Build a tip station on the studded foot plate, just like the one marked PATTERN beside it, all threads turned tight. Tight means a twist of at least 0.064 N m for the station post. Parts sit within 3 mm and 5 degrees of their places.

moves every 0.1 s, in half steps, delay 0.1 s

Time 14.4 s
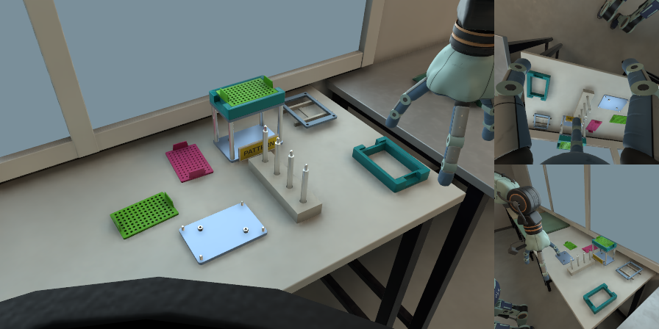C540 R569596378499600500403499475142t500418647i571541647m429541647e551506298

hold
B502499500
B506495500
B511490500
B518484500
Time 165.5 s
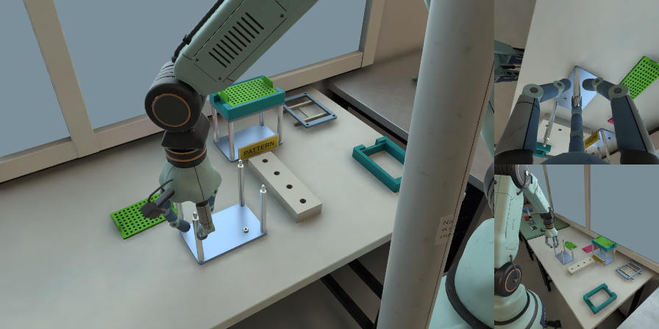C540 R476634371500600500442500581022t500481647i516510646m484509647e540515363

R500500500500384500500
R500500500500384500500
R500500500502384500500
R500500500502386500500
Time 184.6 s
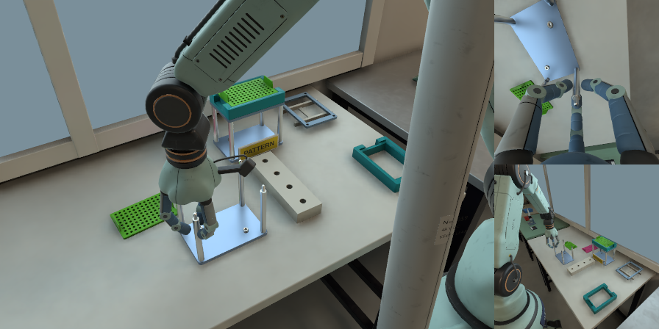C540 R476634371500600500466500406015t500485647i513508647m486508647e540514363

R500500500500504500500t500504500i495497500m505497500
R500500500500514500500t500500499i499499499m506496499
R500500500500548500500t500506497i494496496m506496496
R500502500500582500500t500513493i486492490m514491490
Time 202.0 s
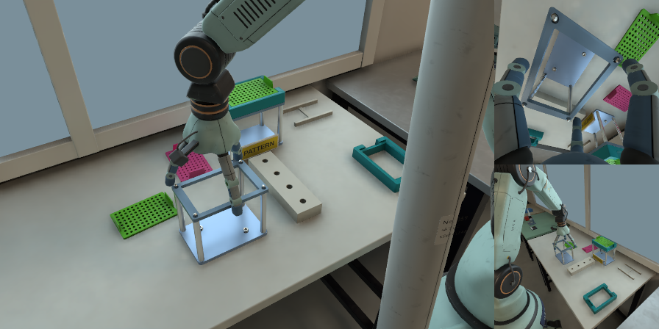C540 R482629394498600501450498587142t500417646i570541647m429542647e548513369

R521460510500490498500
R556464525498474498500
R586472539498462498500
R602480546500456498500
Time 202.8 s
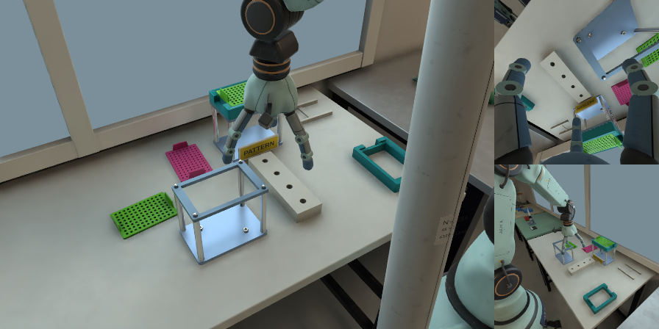C540 R510618406499600500418499557142t500418647i571541647m429541647e568504366

R606514547502450498500
R604526548502450498500
R602536548502450498500
R600544546502450498500
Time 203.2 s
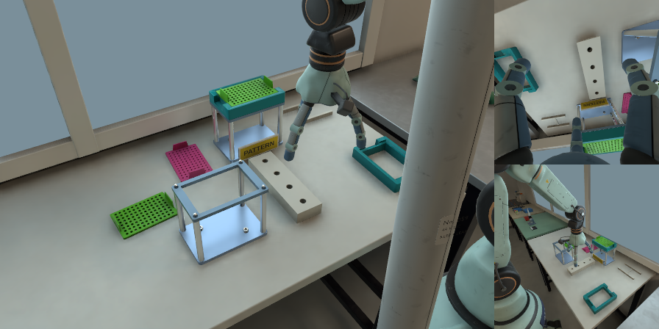C540 R533621417499600500402499522142t500418647i571541647m429541647e576503365

R599550544501450496500
R595554543502452498500
R595556543500452498500
R593554544500454498500
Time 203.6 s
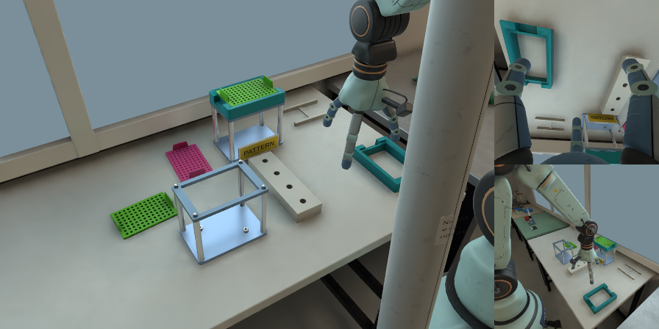C540 R555631426499600500401499485142t500418647i571541647m429541647e577505372

R582546538502460498500
R559534526502470498500
R536522515502482498500
R516510507
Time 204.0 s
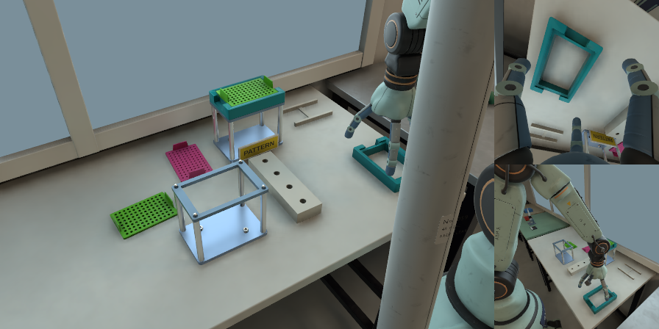C540 R571641434499600499410499457142t500418647i571541647m429541647e580509383

hold
hold
R500500500500500500500
hold
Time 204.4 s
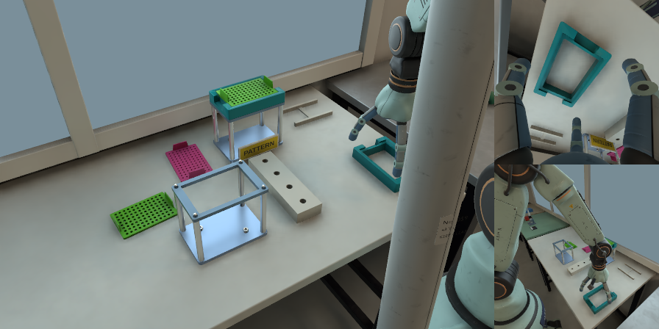C540 R573642435500600500411500454142t500418647i571541647m429541647e580510384

hold
R496512501
R495526503
R495534503
R496536503
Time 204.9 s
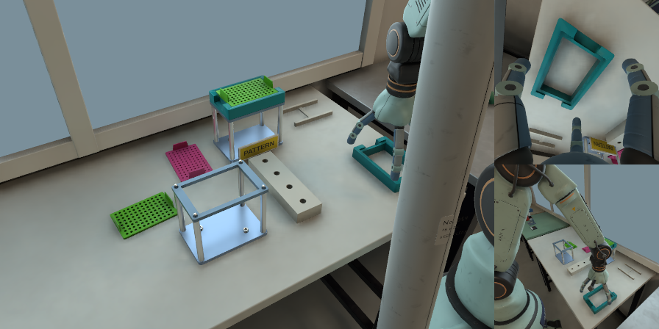C540 R573646435500600500411500454142t500418647i571541647m429541647e580511387

R498534500
R500528500
R500516498
hold
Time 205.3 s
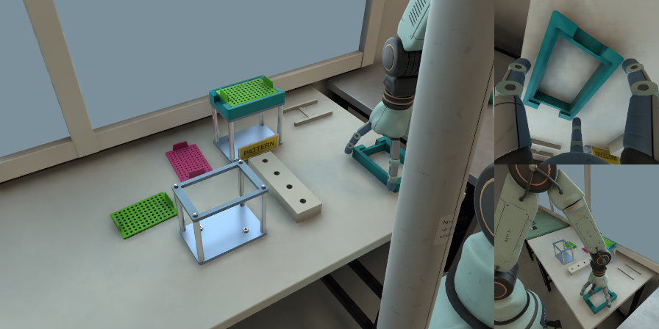C540 R573653435500600500411500454142t500418647i571541647m429541647e579515392

R500500500
hold
Rt500505500i496498500m504497500
hold
Rt500505500i496498500m504498500
Rt500504500i497498500m504498500
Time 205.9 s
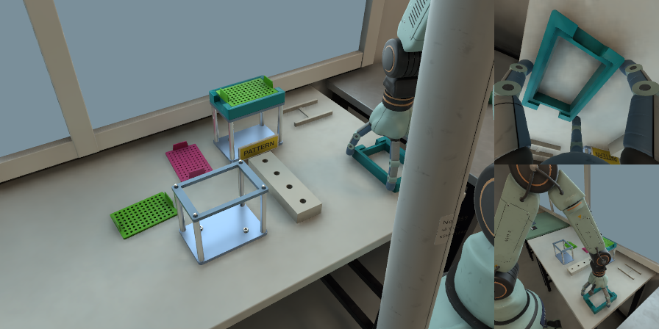C540 R572653435500600500411500454139t500423647i567539647m433538647e579515393

Ri497498500m504498500
Rt500503500i497498500
Rt500498500i497498500m499500500
Ri497498500
Ri497498500
Ri497498500
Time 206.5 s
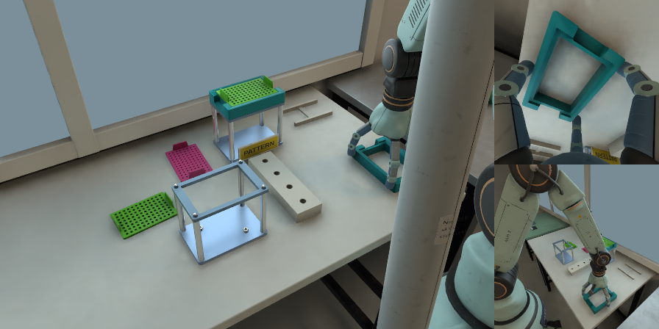C540 R572653435500600500411500454133t500423647i562536647m435537647e579515393

Ri497498500
Ri497498500
Rt500503500i500499500m501500500
Rt500512502i490494502m512494503
Rt500520503i479487502m523487504
Rt500524503i471482500m529482502
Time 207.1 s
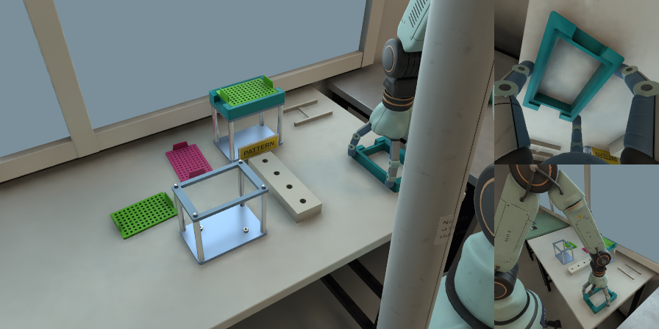C540 R572653435500600500411500454125t500425647i557534647m439536648e579515393

R500496500t500524502i476482499m521483501
R498480498t500529502i483481498
R491460496500504500500t500527502i489479498m507485499
R466446483500518500500i490477498m507484499
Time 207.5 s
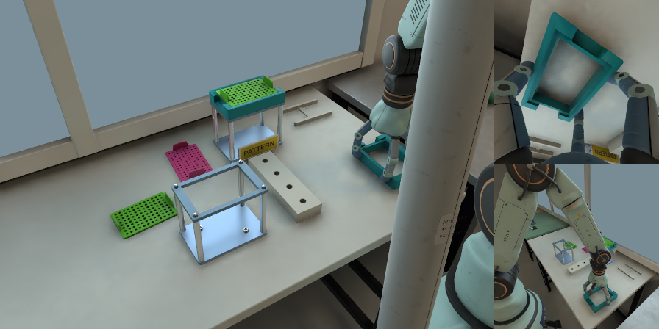C540 R572650435500600500411500455109t500426647i544534648m453533650e579514391

R439442472500532500500i491475498m506483499
R423442465500540500500
R419442464500542500500i492476498m504483500
R421444464500542500500i493476498m502483500
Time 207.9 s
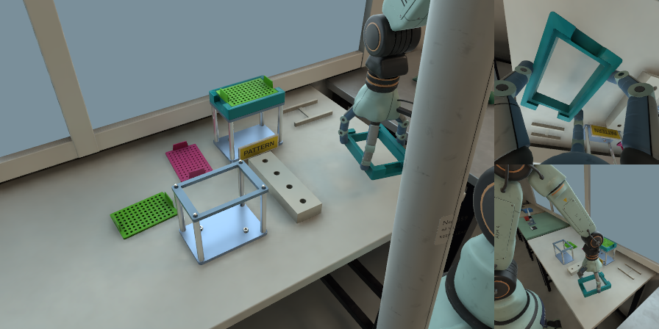C540 R559637429500600500403500478110t500424646i545532648m453532649e577508379

R419446464500542502500
R418448462500542502500i494475498m501484500
R418450462498542502500i495475497m500484499
R414454461498542502500
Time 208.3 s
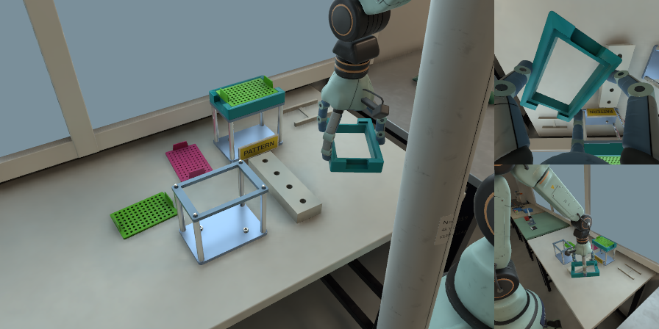C540 R541626420501600501400500509110t500423645i546531648m453531649e576504369

R410460460498544502500t501530503i495476498m498483499
R407470458500544502500
R407478456500544500500t500529503i482486498m516488499
R405488457498544502500
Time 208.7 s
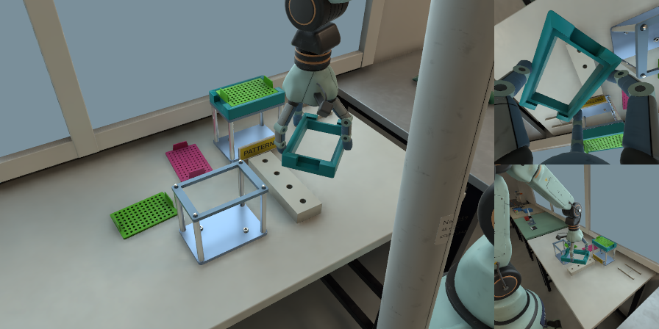C540 R522618411500600501409500541110t500422645i546530648m452530649e574503365

R403496457498542502500
R405500457498542502500i485481498m512485499
R405502457498542502500i487479498
R403504455498542502500
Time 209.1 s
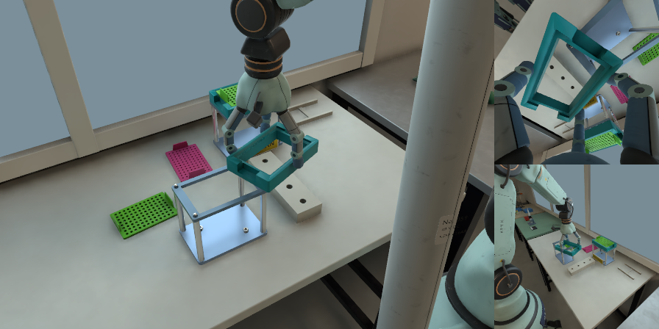C540 R502617402501600500427500568106t500425645i542534648m457533649e566505366

R407506456500540502500
R427504466500532502500i488478498m510483500
R450502476498522502500
R475502489498510502500
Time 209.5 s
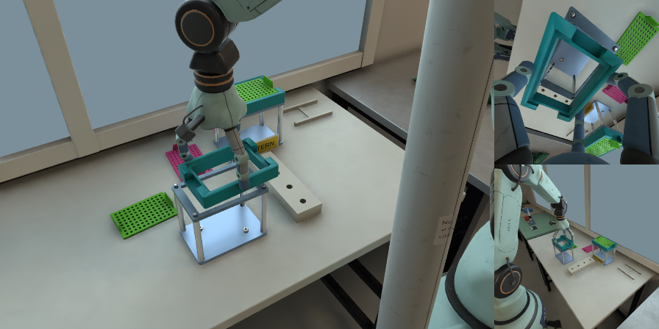C540 R484617394501600500447500585106t500424645i542533648m457532649e554509367

Ri489478498m508483499
R498500500
hold
hold
R498506500
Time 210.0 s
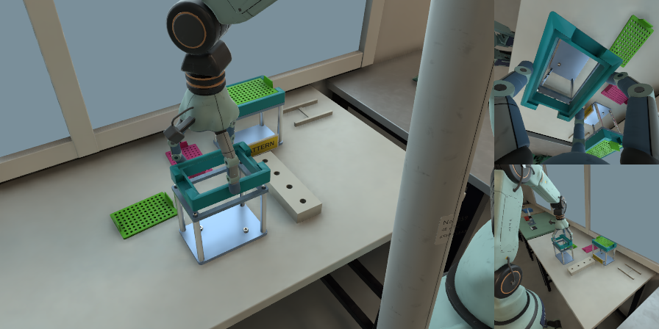C540 R482617393500600500450500586106t500424645i543532648m457532649e552510367

R496512503500500498500i490478498m507483499
R495514503500498498500
R496512501
R498510500m506483499
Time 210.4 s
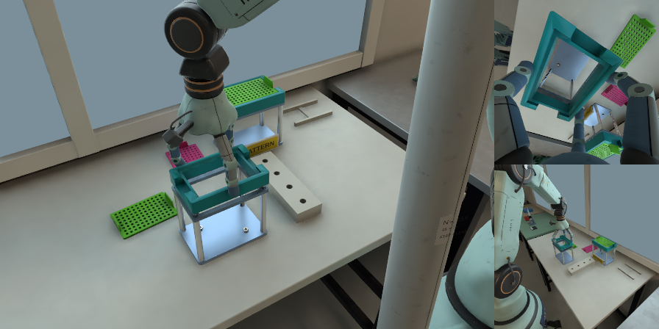C540 R482620393501600500449500586106t500424645i543532648m457532649e550511368

R500510500
R500510500
R500510500
Ri491477498m505483499
